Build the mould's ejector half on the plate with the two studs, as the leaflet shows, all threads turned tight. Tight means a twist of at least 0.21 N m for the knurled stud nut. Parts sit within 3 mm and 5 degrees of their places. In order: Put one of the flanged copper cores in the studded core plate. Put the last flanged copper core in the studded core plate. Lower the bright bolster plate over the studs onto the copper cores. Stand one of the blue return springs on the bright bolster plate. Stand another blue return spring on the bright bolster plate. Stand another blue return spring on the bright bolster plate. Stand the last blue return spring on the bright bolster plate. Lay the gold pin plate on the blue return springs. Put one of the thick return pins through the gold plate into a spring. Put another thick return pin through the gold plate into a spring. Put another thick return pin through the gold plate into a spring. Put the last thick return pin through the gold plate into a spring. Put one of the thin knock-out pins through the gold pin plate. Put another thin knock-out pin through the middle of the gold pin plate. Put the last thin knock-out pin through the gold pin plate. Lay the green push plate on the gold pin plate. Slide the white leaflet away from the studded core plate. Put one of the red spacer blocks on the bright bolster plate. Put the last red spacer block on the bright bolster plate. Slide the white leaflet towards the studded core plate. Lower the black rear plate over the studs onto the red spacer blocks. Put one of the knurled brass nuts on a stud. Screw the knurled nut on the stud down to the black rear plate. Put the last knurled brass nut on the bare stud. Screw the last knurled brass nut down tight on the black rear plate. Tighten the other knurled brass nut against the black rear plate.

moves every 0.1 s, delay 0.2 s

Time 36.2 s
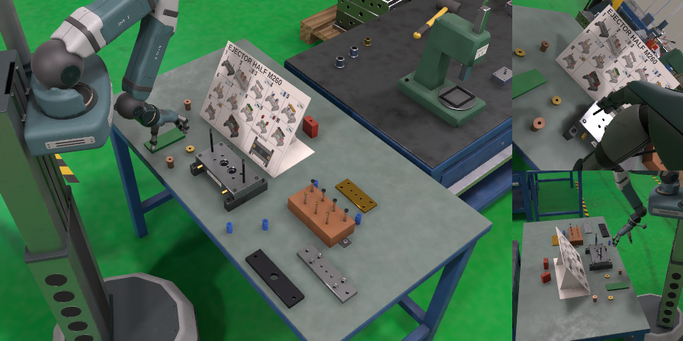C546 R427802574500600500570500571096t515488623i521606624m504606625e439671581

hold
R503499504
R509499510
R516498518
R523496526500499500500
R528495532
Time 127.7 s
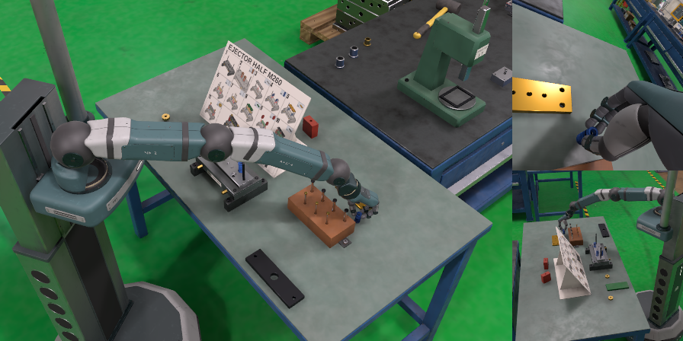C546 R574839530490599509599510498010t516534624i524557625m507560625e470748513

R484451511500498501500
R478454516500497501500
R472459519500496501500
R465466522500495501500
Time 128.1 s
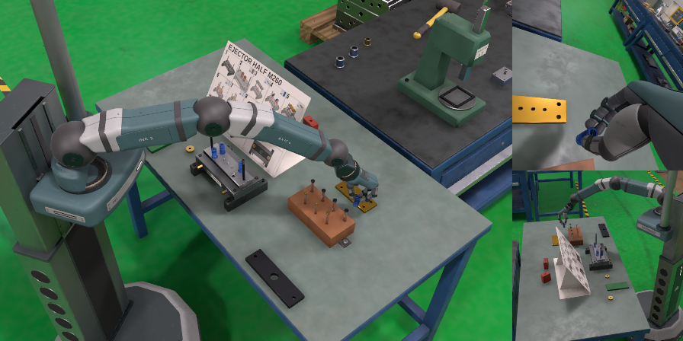C546 R570820533490599509600510499010t516533624i524557625m507559625e469725514

R461472524500495501500
R457478525500495501500
R455482526500494501500
R453485525500494501500
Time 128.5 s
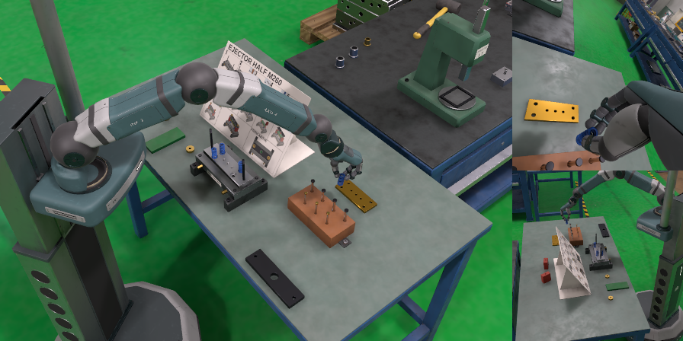C546 R557806541490599508599510505010t516533624i524557625m507559625e461703518

R452487523500494501500
R451487522500494501500
R451487520500494500500
R450487518500494500500
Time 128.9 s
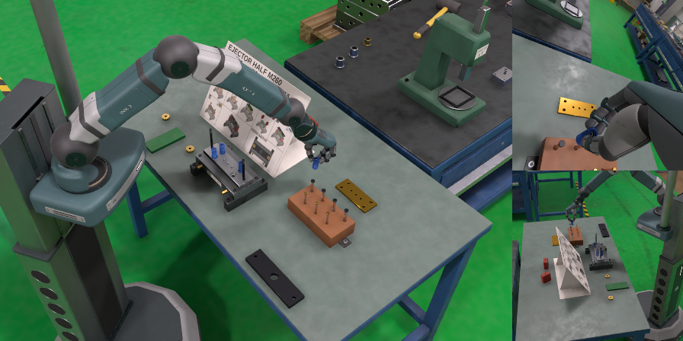C546 R538799551489599507599510513010t516533624i524557625m507559625e450688521

R449487517500494501500
R449487515500494501500
R448488513500494501500
R448491511500493501500
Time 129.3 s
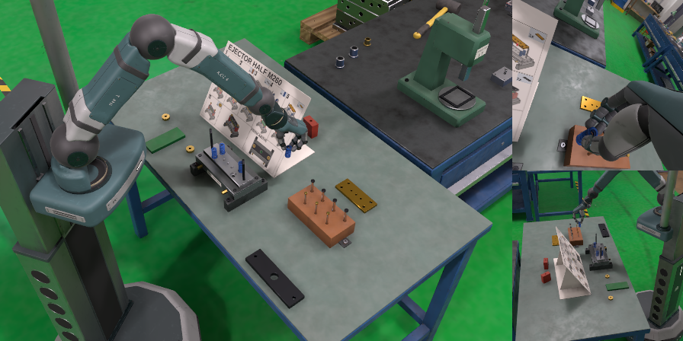C546 R517794557489599506597510522010t516533624i524557625m507559625e437676523

R447497509500493501500
R449508506500494501500
R453519505500494501500m499496498
R462533503500495501500
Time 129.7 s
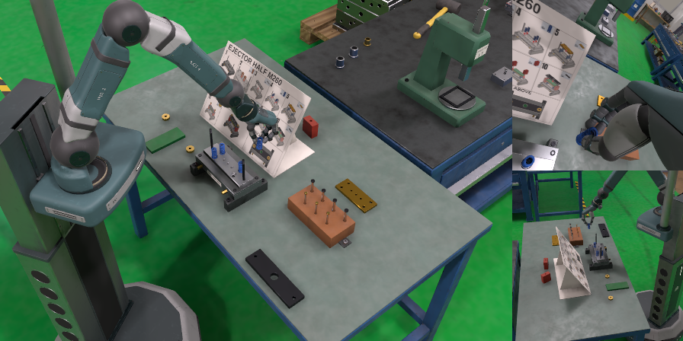C546 R496790561488599505595510531010t516533624i524557625m507559625e425668522

R471543502500496501500
R483548501
R491547501
R496538501
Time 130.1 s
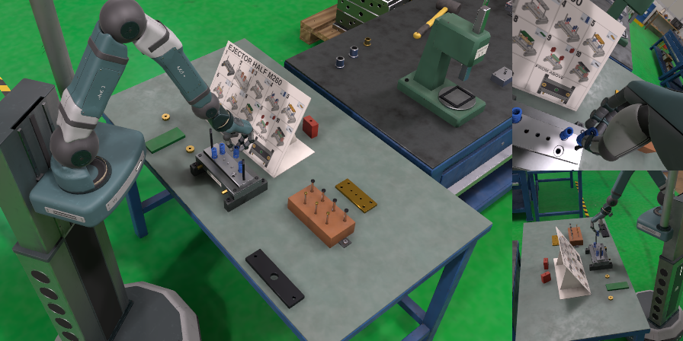C546 R479802562487599504592510537010t516533624i524557625m506559625e425669526

R499526501
R500513500
hold
hold
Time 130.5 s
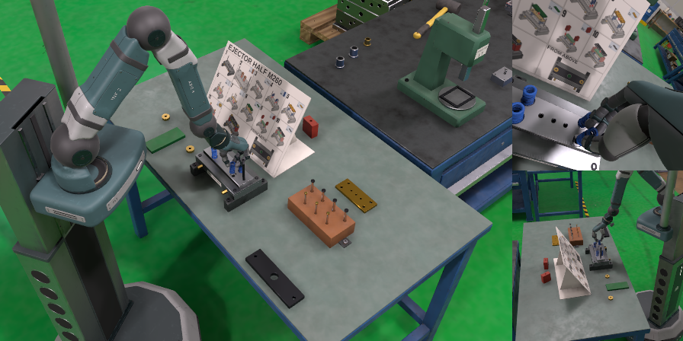C546 R477818562487599504592511538010t516533624i524557625m506559625e436679533

hold
hold
R499501500501498496500
R498503500502496492500
R498505500
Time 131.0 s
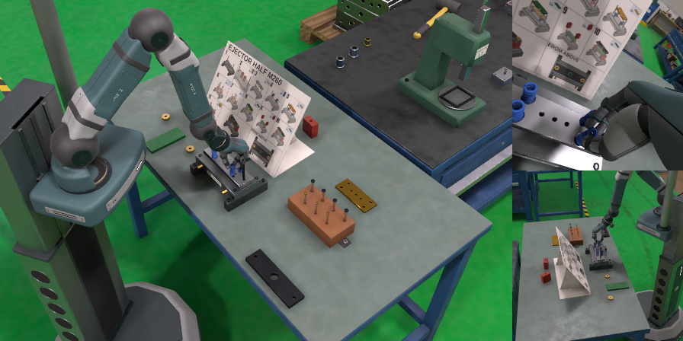C546 R477819562487599504592511538010t516533624i524557625m506559625e437680533

R499506500t500504499m500497499
Rt500501500i500499500m500499500
R499501500t500499500i500501500m500501500
Rt500498500i500503500m500503500
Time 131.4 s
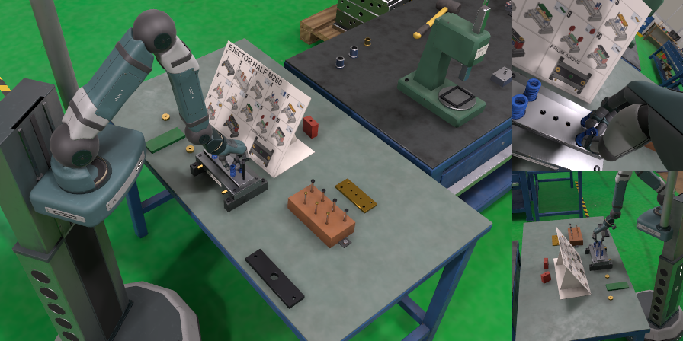C546 R477821562494600505591504541010t516533624i524557625m506559625e438682534

hold
Rm500501500
R500500499t500501500i500503500m500501500
Rt500501500i500503500
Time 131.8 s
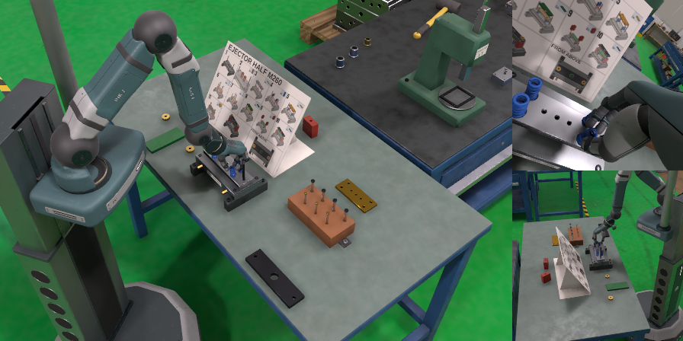C546 R476821562494600505591504541015t515531624i524559625m506562625e439682535

Rt500500501
R500495500t500499500m501501500
R500485500
R501472500500500499500
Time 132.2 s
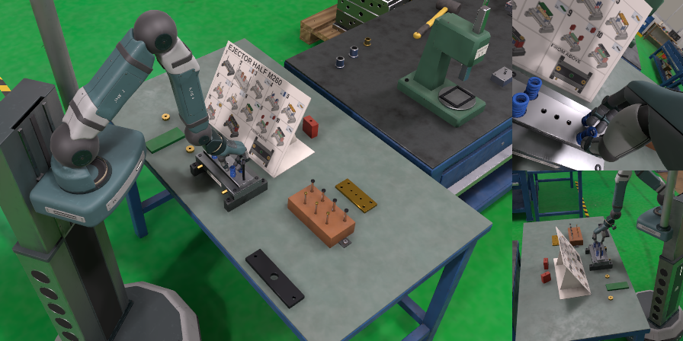C546 R476821562494600505591504541016t515531624i524562625m506562625e439682535

R504460501
R514456503500500498500
R526459505500499496500
R538472506500499494500t500488500i500513500m500512500
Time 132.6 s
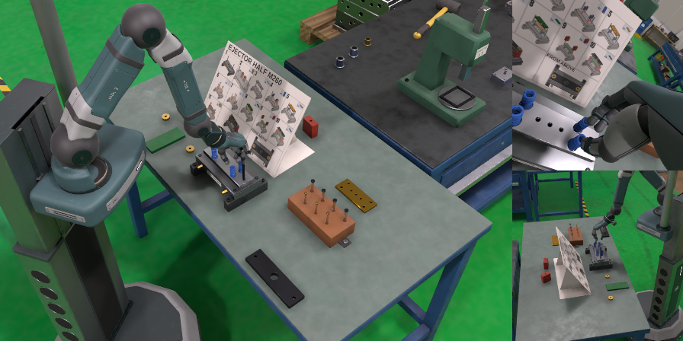C546 R477811563494600506591503541017t515531624i524563625m507563625e431674530

R546487506500499493500t500476500i500524500m500523500
R551499505499499493500t500476500i500522500
R552506503499499492500i500514500m500514500
R552509501500500492500
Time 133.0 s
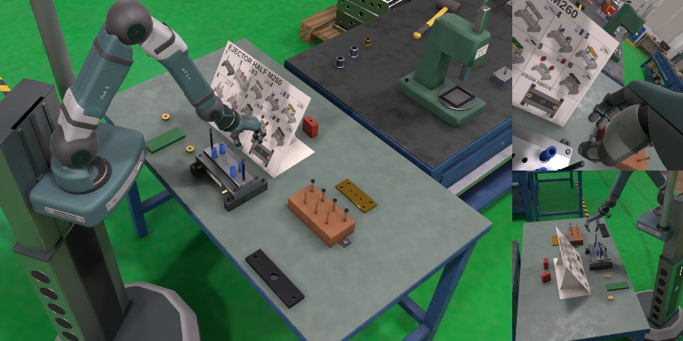C546 R492799565502600506591496542041t515520624i524575626m507575625e428671526

R551510499500500492500t500498500
R551510498499500491500
R552510496499500491500
R552510495499500492500
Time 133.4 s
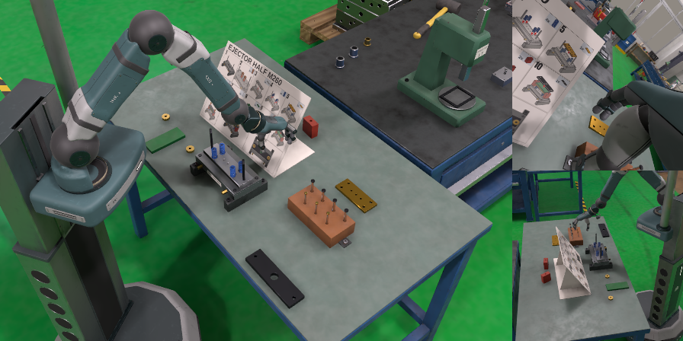C546 R513802566512599504590487543070t515504624i524589626m507588625e439679528

R552510493498500492500
R551510491498500492500
R551510490498501491500
R550509489498501491500
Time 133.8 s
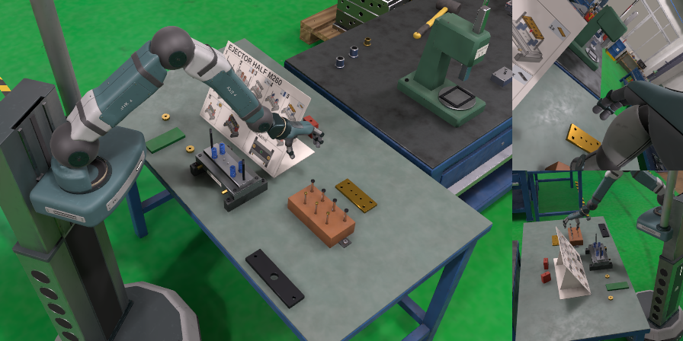C546 R535806565523597502588479543070t515504624i524589626m507589625e449690528

R550510487498501492500
R550510486498501492500
R550510484497501492500
R549509483497501492500
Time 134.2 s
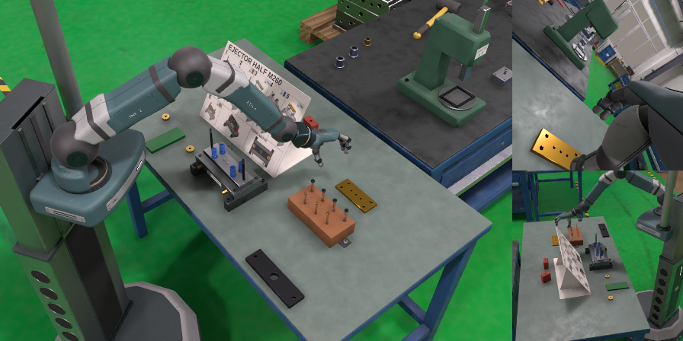C546 R556809560533594499585471543070t515504624i524589626m507589625e458703527

R549509481497502492500
R548509481497502492500
R547510480497502492500
R540509482497501493500
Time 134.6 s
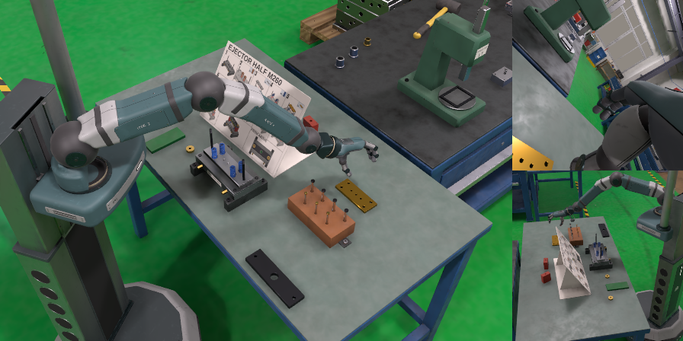C546 R577813554543590494583464543070t515504624i524589626m507589625e466720524

R530507485498501495500
R518503491499501496500
R508502496
hold
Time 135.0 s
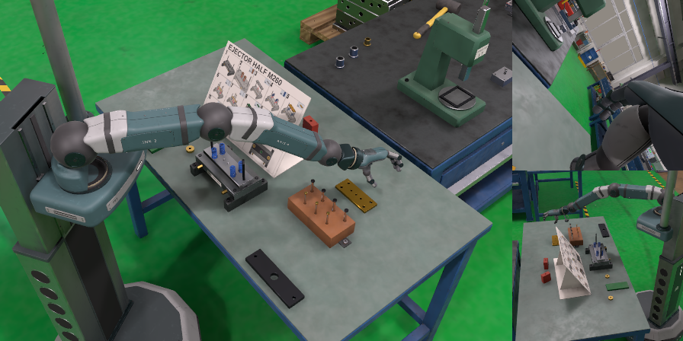C546 R594816547550586490580459543070t515504624i524589626m507589625e469741520

hold
hold
R500501500
R500507500e500507500
R500516500e500516500
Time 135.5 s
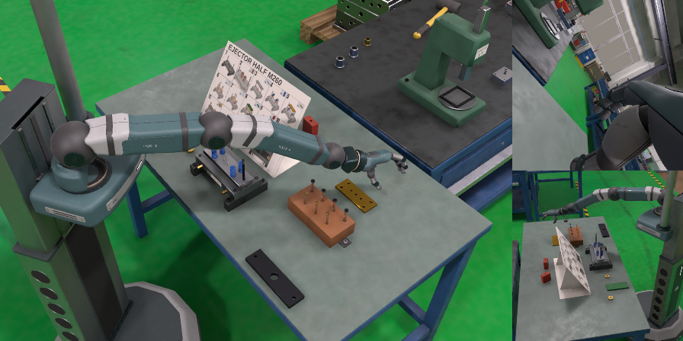C546 R596817546551585489580457543070t515504624i524589626m507589625e469745520

R500525500e500524500
R500528500e500528500
R500528500e500529500
R500526500e500527500
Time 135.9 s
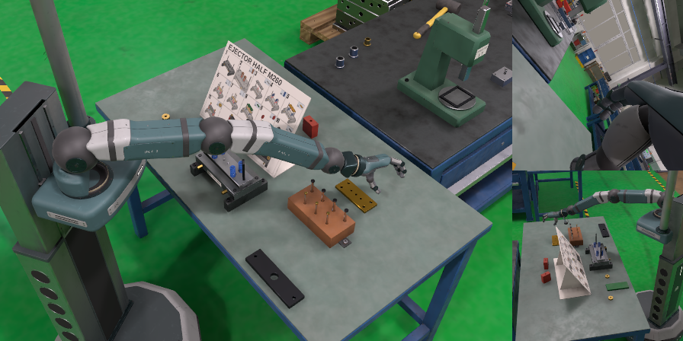C546 R596823546551585490580457543070t515504624i524589626m507589625e469751520

R500523500e500523500
R500518500e500517500
R500510499
hold
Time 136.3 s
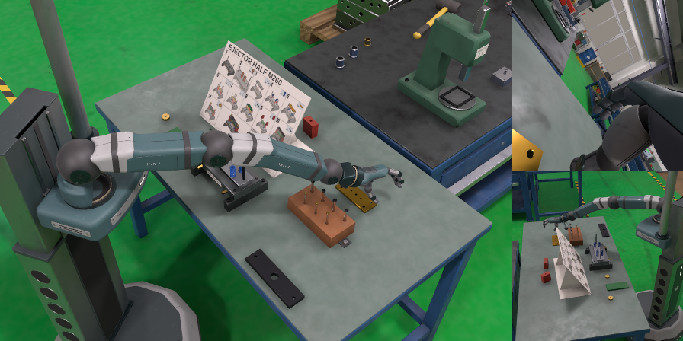C546 R596834546551585490580457543070t515504624i524589626m507589625e469762520

R500499500
hold
hold
R500499500
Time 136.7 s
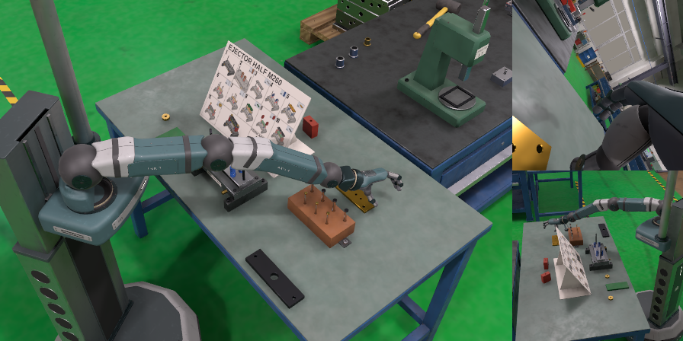C546 R596836546552585489580457543070t515504624i524589626m507589625e469765520

R500491502499499500500
R500482507497498499500t500507500i500496500m500494500
R501476517494495498500t500513500i500490500m500488500
R502476524492493497500t500511500i500490500
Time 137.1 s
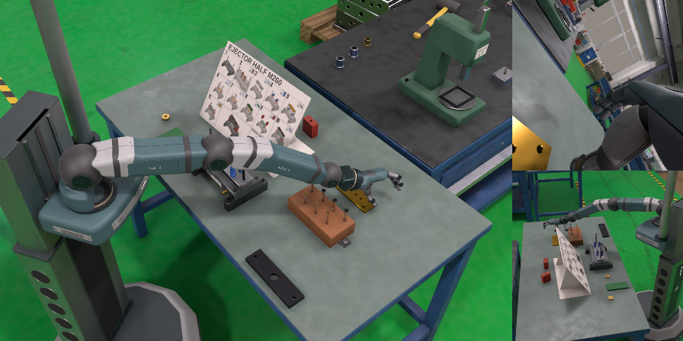C546 R596835546551585489579457544070t515504624i524589626m507589625e469764520

R502479525492493497500t500504500i500496500m500495500
R501485520494494498500t500498500
R501491512t500503499i500497499m500497499
R500497505499499499500t500502500m500499500
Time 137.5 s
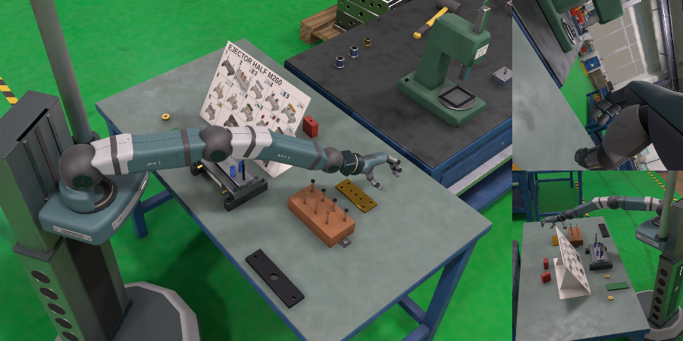C546 R597826554556582486574459554048t515515624i524579626m507578626e468760523

Rt500506500i500496500m500497500
Rt500500501i500499500m500501500
Rt500499500
R500505500i500501500e500506500
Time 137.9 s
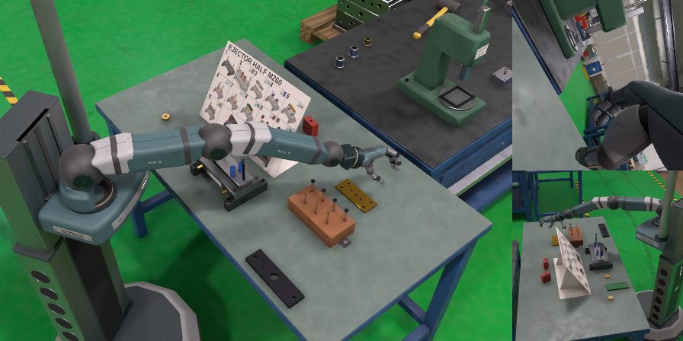C546 R597823557557581485571460558044t515517624i524576625m507576625e468760525

R500513500e500514500
R500522500e500522500
R500525500e500526500
R500526499e500527500
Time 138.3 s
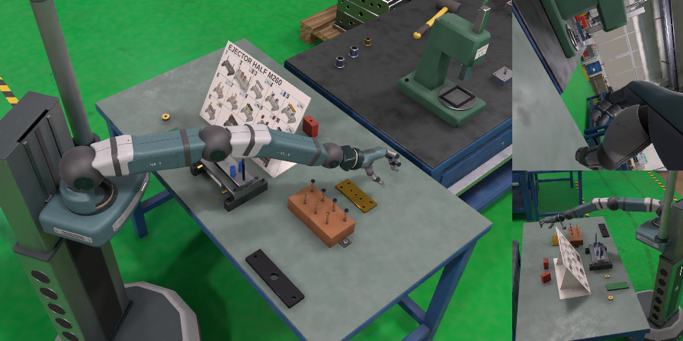C546 R597826557557581485571460557045t515517624i524577625m507577625e468762525

R500523499e500523500
R500517500e499518499
hold
hold
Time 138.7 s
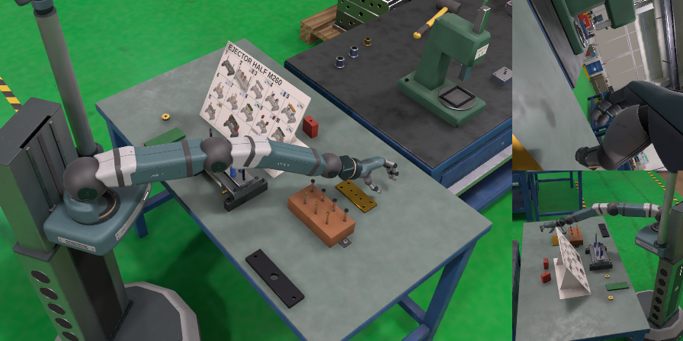C546 R597836557557581485571460557045t515516624i524577625m507577625e468773525

hold
hold
hold
R500506499
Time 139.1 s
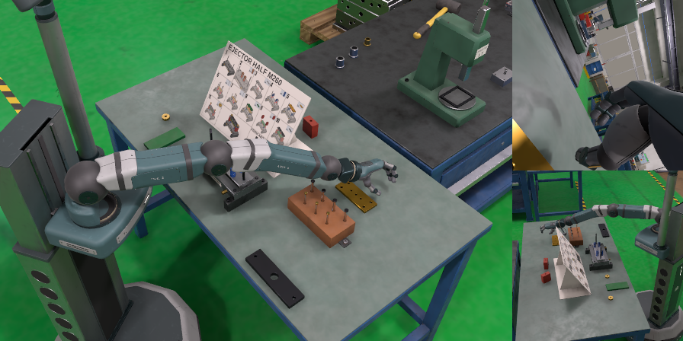C546 R597838557557581485571460557045t515516624i524577625m507577625e468775525

R500512499
R500518499
R500518499
R499512498503502501500
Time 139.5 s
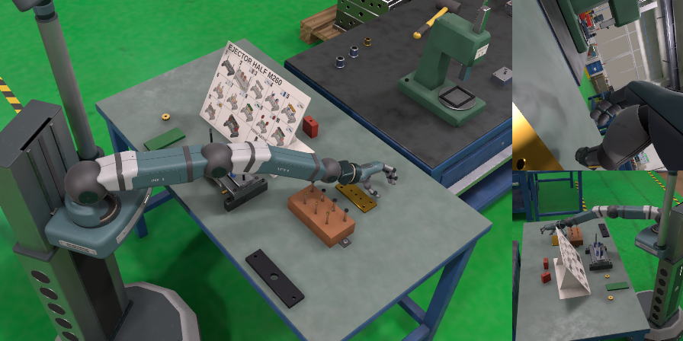C546 R597842557557581485571460557045t515516624i524577625m507577625e468777525

R498505495507504503500
R497501492509506506500
R496500490510507508500
R495501489509507511500
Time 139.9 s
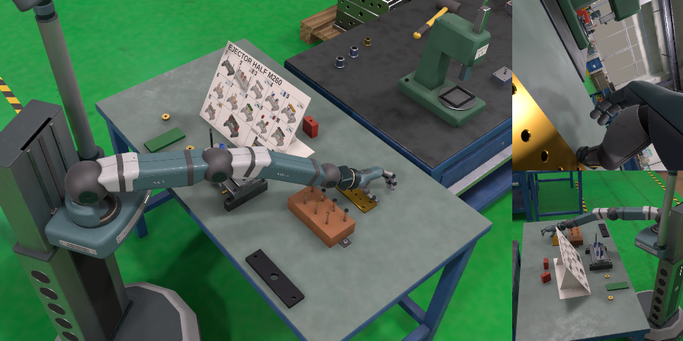C546 R597846556554583488575459552044t515518624i524577625m507577625e468781524

R494501488507507512500
R493501487505506512500t500497501
R492501487504505509500t500496501
R489501488502503505500t500495501
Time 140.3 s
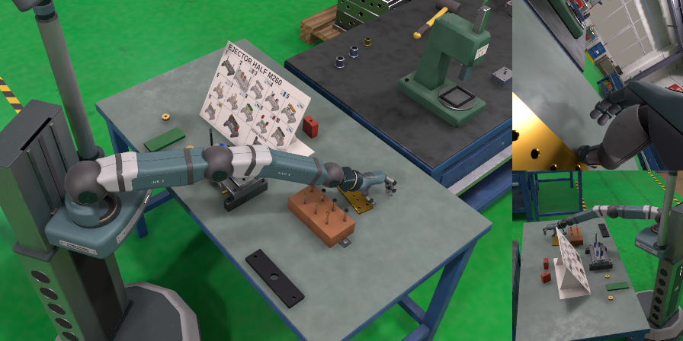C546 R594846551540591493585466540043t515519624i524577625m507577625e469778522

R487501489501502502500t500495500
R493499493t500494500
R502496498t500494500
R505491500t500495500
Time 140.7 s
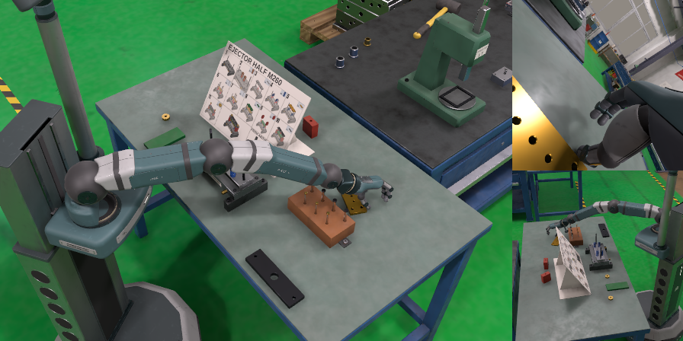C546 R590846547534594494589470535043t515519624i524577625m507577625e469769520

R502485501t500499500
R496477502500500502500t500502500
R491476505501501505500t500496500i500507500m500507500
R485481508503502508500t500490500i500513500m500512500
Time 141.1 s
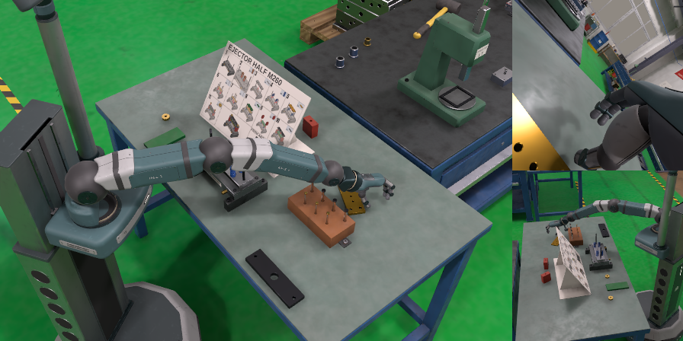C546 R591842547533594494589471535048t515514624i524577625m507577625e469767520

R479490510503503511500i500511500
R473496512504503513500
R471499513504504515500
R473503512503504514500
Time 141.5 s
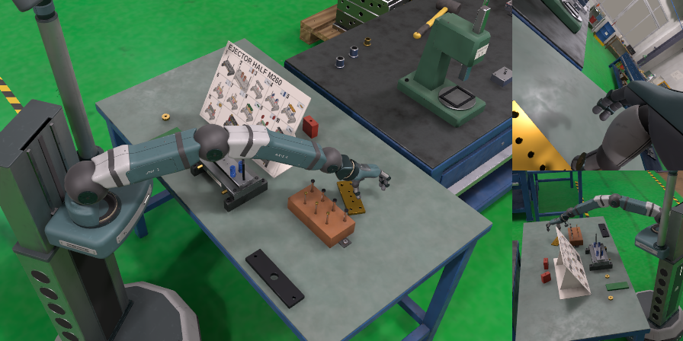C546 R583836550521598497593481531068t515505625i524589625m507588625e467757521

R478508509502503511500
R486514506501502507500
R493516503501501504500
R498511501
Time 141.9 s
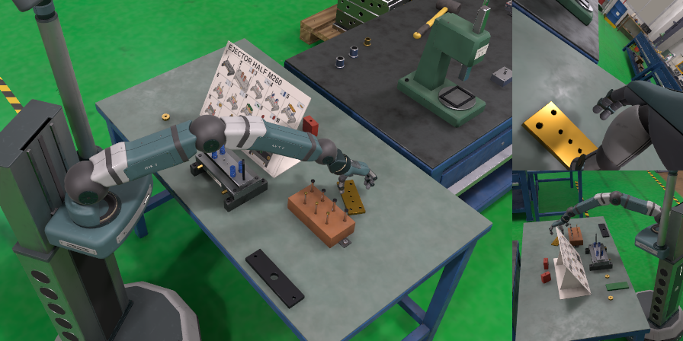C546 R572838555504600500597496526070t515504624i524589625m507589625e465751523

hold
R500500500500500500500
hold
R500500499
R501497495499498498500
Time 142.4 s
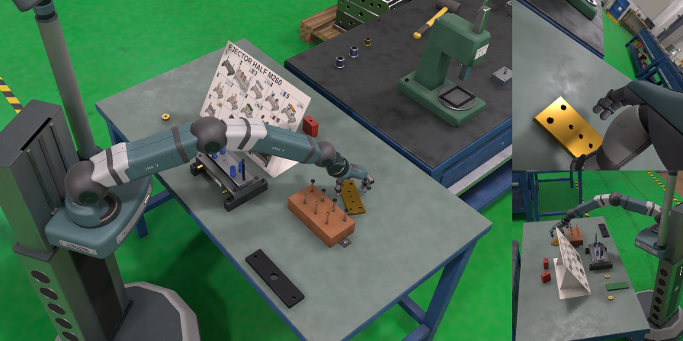C546 R571842555502600500597498525070t515504624i524589625m507589625e465753524

R501494490497496495500
R502491485495494493500
R502490482494493491500
R502491482494493491500
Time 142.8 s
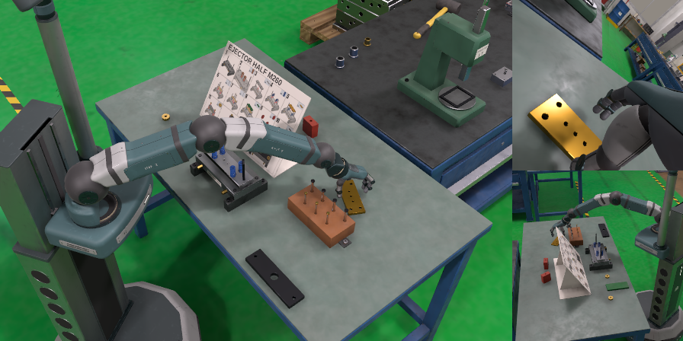C546 R572840552506600498596495529070t515504624i524589625m507589625e465751523

R501495484494494493500
R501502489496496495500
R501507494498498497500
R500507497
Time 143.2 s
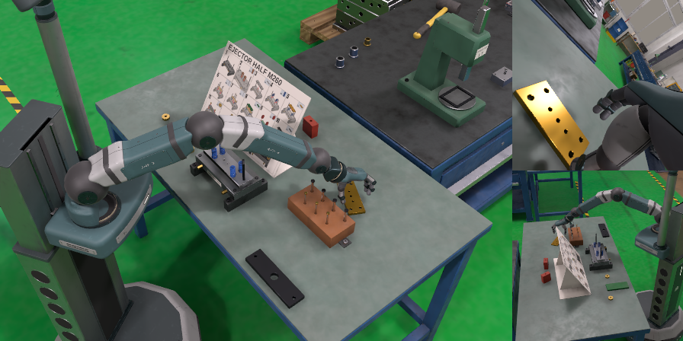C546 R573837545518598490592487538070t515504624i524589625m507589625e463745520

hold
hold
R500500500
R500501500
R500506500
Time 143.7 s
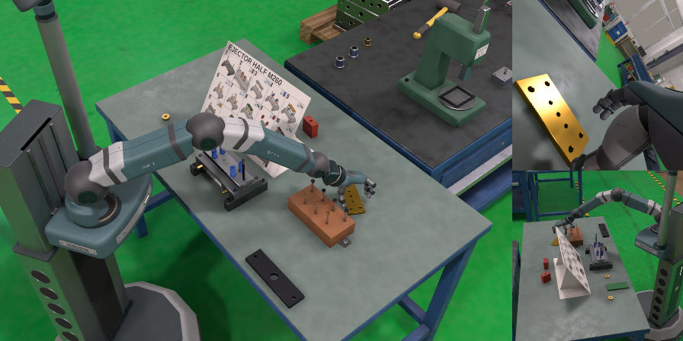C546 R573839544520597489591486539070t515504624i524589625m507589625e464746520

R500512500
R501517500
R501517500
R502512500
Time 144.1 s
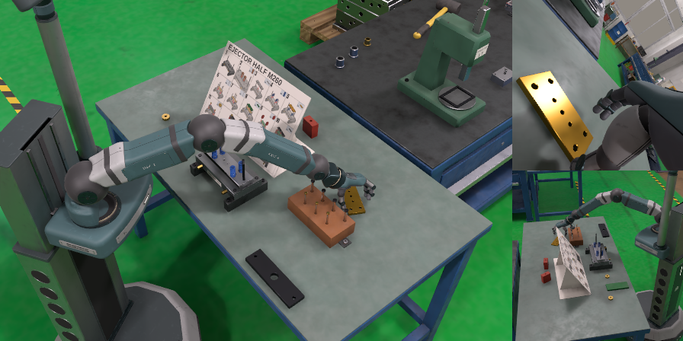C546 R573843544520597489591486539070t515504624i524589625m507589625e464748520

R505506500
R510501500
R511500500500500500500
R505498499
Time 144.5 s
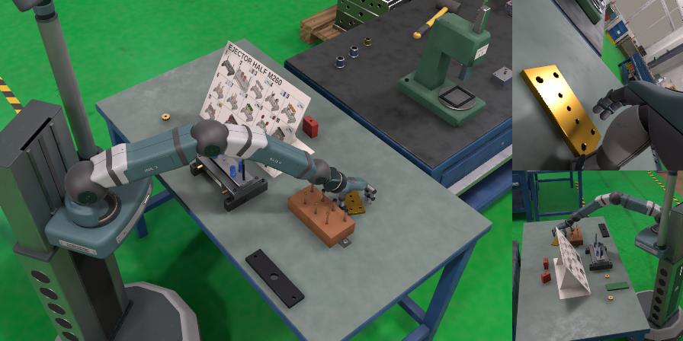C546 R575847545520597489591486539070t515504624i524589625m507589625e466752520

R497496498t500502500
R495490499
R497485500t500501500
R499482504502501502500
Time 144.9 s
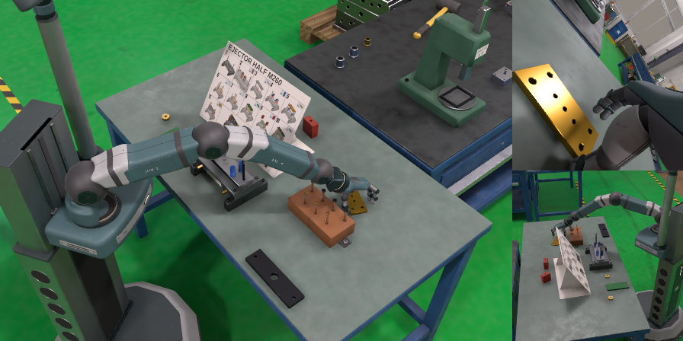C546 R576846544520597489591486539070t515504624i524589625m507589625e466754520

R498482508503503504500
R497486515505504506500
R496493519506506508500
R496499520507507509500
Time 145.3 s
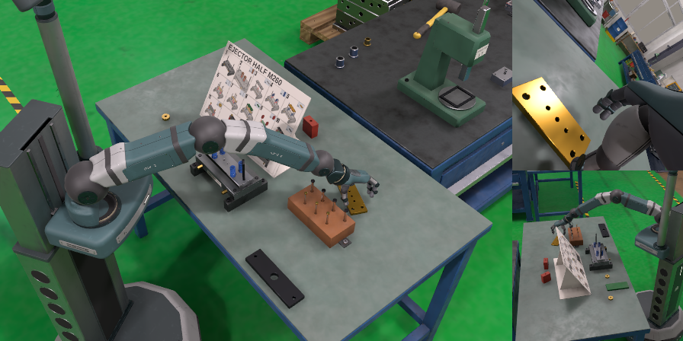C546 R575839546516598491593488536070t515504624i524589625m507589625e465749520

R496502519506507509500
R497507514504504506500
R498512508502502503500
R499509503501501501500
